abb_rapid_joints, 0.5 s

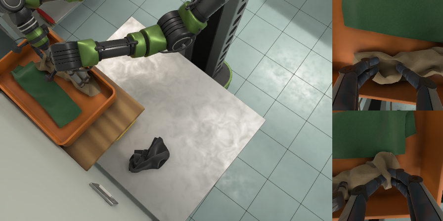R joints 9 31 89 44 -112 99, 648 -233 1195, 12 0 -99, 0 -100 0, 0, tips 0 -8 146, 12 8 147, -12 7 148. L joints -25 41 71 33 -94 123, 633 -95 1191, 0 6 -100, 0 -100 -6, 37, tips 0 28 145, 12 -26 146, -12 -27 147. Torso joints 842. Base. Camera 729 413 2141, -21 -19 -96, -66 75 0
T_ROB_R: MoveAbsJ [8.5,31.1,88.6,44.3,-112.3,98.9], vmax, fine, tool0;
T_ROB_R: g_MoveTo 0.0;
T_ROB_R: Set_thumb [0.0,-8.4,146.1];
T_ROB_R: Set_index [11.5,7.6,146.8];
T_ROB_R: Set_middle [-11.5,7.2,147.7];
T_ROB_L: MoveAbsJ [-25.2,41.0,71.2,32.5,-93.7,122.7], vmax, fine, tool0;
T_ROB_L: g_MoveTo 37.0;
T_ROB_L: Set_thumb [0.0,27.6,145.5];
T_ROB_L: Set_index [11.5,-26.3,146.3];
T_ROB_L: Set_middle [-11.5,-26.7,146.6];
Set_torso [842.3];
Set_base [0.0,0.0,0.0];

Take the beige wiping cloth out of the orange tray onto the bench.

T_ROB_R: MoveAbsJ [8.5,31.2,88.3,44.3,-112.2,98.9], vmax, fine, tool0;
T_ROB_R: Set_thumb [0.0,19.1,129.4];
T_ROB_R: Set_index [11.5,-13.3,136.4];
T_ROB_R: Set_middle [-11.5,-15.1,135.6];
T_ROB_L: MoveAbsJ [-25.3,40.8,69.6,32.2,-92.4,121.9], vmax, fine, tool0;
T_ROB_L: g_MoveTo 37.3;
T_ROB_L: Set_thumb [0.0,28.0,145.6];
T_ROB_L: Set_index [11.5,-26.0,147.0];
T_ROB_L: Set_middle [-11.5,-26.9,146.6];
